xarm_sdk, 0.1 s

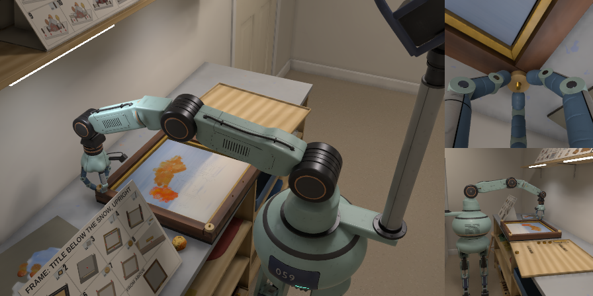R 19 -700 66, 0 -1 -100, 100 0 0, 23, tips 0 -20 146, 17 9 146, -17 9 146. Base. Camera 953 181 1110, -74 -34 -59, -43 90 1
arm.set_servo_cartesian([19.1, -699.8, 66.5, -179.9, 0.7, 90.1])
arm.set_gripper_position(136)
arm.move_thumb(0.0, -19.7, 145.8)
arm.move_index(17.1, 9.2, 145.5)
arm.move_middle(-16.8, 8.9, 145.9)
base.move(0.0, 0.0, 0.0)

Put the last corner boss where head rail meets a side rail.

arm.set_servo_cartesian([18.1, -699.6, 65.5, -179.9, 0.7, 90.1])
arm.set_gripper_position(54)
arm.move_thumb(0.0, -18.8, 145.8)
arm.move_index(16.1, 9.2, 145.5)
arm.move_middle(-15.8, 9.0, 145.9)
